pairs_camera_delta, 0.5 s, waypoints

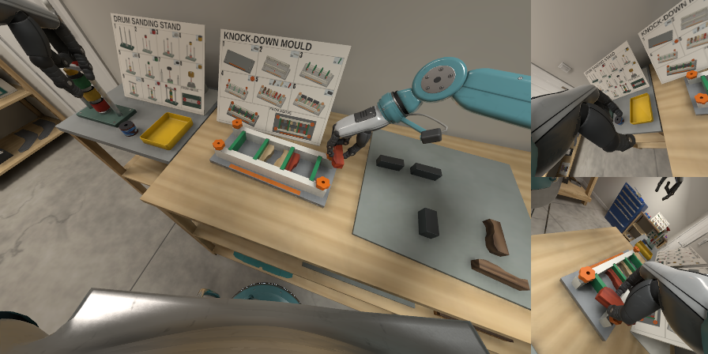R 199 -62 476, 0 56 83, -98 -16 10, 10, tips 15 30 124, 16 65 125, 7 45 62. L -335 -175 321, 0 56 83, 18 81 -55, 26, tips 15 -18 124, 15 -76 125, 6 -43 74. Base. Camera 1290, 0 -57 -82

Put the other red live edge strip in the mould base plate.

R: position x=+0 y=+0 z=+0 rotation rx=+0.0 ry=+0.0 rz=+0.1 grip=-10 thumb thumb_x=+1 thumb_y=+15 thumb_z=-5 index index_x=+2 index_y=-15 index_z=-5 middle middle_x=+0 middle_y=+0 middle_z=+0 | L: position x=+0 y=+0 z=+0 grip=-1 thumb thumb_x=+0 thumb_y=+0 thumb_z=+0 index index_x=-1 index_y=+0 index_z=+0 middle middle_x=+0 middle_y=+0 middle_z=-1 | base forward=+9 left=+52 turn_left=-3.7
